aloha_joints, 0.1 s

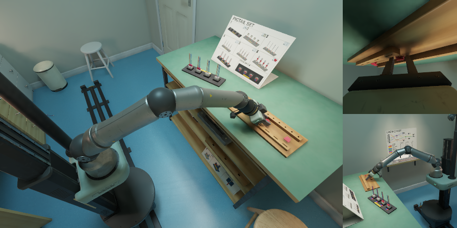R joints 23 55 16 65 -66 25 -114, 825 -255 30, 63 -40 -66, 54 84 0, 32. Torso joints 379. Base. Camera 223 -467 697, 26 58 -77, 87 -49 -8
[0.397, 0.967, 0.280, 1.127, -1.147, 0.437, -1.988, 0.29, 0.379, 0.000, 0.000, 0.000]

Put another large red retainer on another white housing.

[0.395, 0.969, 0.281, 1.123, -1.146, 0.444, -1.994, 0.00, 0.379, 0.000, 0.000, 0.000]
